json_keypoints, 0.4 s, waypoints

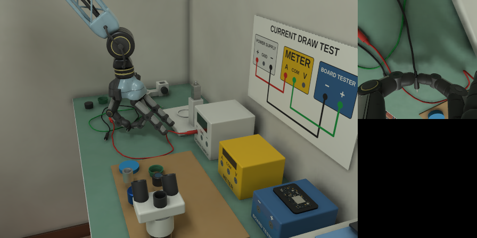R 706 9 795, 1 -5 -100, 43 -90 5, 3, tips 0 -17 156, 30 126 156, 0 10 159, -30 125 156. Camera 102 -793 1321, 64 62 -45, 69 -72 -1
{"arm": {"points": [705.1, 15.1, 914.6, 701.3, 19.6, 794.2, 711.2, -0.9, 795.3], "thumb": [0.0, -16.6, 156.1], "index": [30.3, 126.2, 155.6], "middle": [0.0, 9.6, 159.0], "ring": [-30.3, 125.4, 156.2]}}

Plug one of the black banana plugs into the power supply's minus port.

{"arm": {"points": [676.3, -27.4, 943.6, 701.1, -20.3, 826.0, 715.6, -33.6, 829.9], "thumb": [0.0, 0.9, 146.0], "index": [30.3, 126.9, 154.9], "middle": [0.0, -19.1, 137.6], "ring": [-30.3, 125.3, 156.3]}}
